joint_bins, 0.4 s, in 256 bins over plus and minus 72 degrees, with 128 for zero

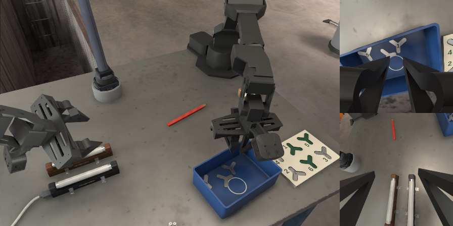R joints 32 4 109 50 66 106, 313 -142 168, -24 68 -70, 96 4 -29, 66. L joints 36 37 60 2 82 15, 483 152 89, -1 -3 -100, 35 94 -3, 20. Camera 740 -198 598, -62 38 -69, 52 85 0

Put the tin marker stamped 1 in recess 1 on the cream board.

128 128 128 128 128 128 255 128 131 127 128 126 128 76
